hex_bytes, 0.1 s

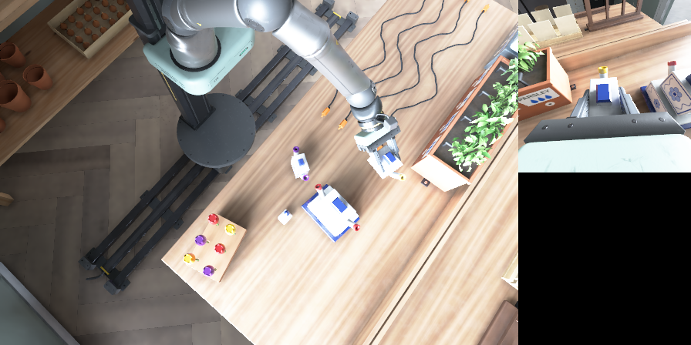R 356 893 278, 46 57 -68, -83 0 -56, 48. Base. Camera 1038, -1 96 27, 100 1 0

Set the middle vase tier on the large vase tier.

8B17F57298408007D3A85800800800
